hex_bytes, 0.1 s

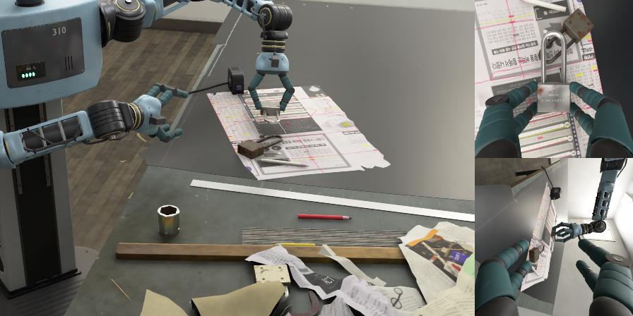R -128 753 1649, 58 26 78, 15 -97 21, 72, tips 19 -44 131, 19 44 131, -19 44 131, -19 -44 131. L 101 821 1850, -3 94 -34, -100 -3 -1, 43, tips 19 29 130, 19 -30 131, -19 -30 131, -19 30 131. Camera 889, 1 47 88, 100 -2 0

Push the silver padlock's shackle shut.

7FC8027F98008008005A58008008008008008008008008008008008007AA7728548427D3767BF6800800800800800800800800800800800800
